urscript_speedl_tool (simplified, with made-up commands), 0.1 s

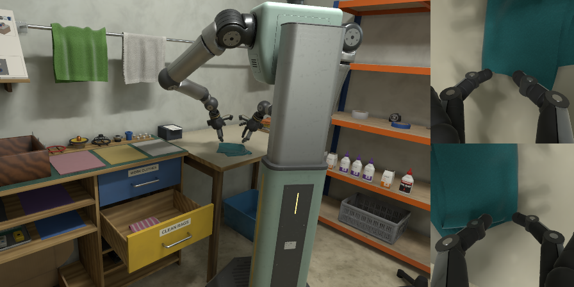R 194 449 1631, -37 85 37, 0 -39 92, 27, tips 0 -23 145, 23 102 129, 0 21 147, -23 102 129. L 64 449 1625, 31 87 37, 2 39 -92, 27, tips 0 23 145, 23 -102 129, 0 -21 147, -23 -100 131. Base. Camera 1286, 2 29 96, 100 -6 0

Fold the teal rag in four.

right: speedl(in_tool([0.007, -0.007, -0.007, 0.03, -0.01, 0.03]), a=5)
right: rq_move(201)
right: set_thumb([0.000, 0.000, 0.000])
right: set_index([0.000, 0.000, 0.000])
right: set_middle([0.000, 0.000, 0.000])
right: set_ring([0.000, 0.000, 0.000])
left: speedl(in_tool([0.001, 0.008, -0.010, 0.00, 0.00, 0.00]), a=5)
left: rq_move(201)
left: set_thumb([0.000, 0.000, 0.000])
left: set_index([0.000, 0.000, 0.000])
left: set_middle([0.000, 0.000, 0.000])
left: set_ring([0.000, 0.000, 0.000])
set_base([0.000, 0.000, 0.00])
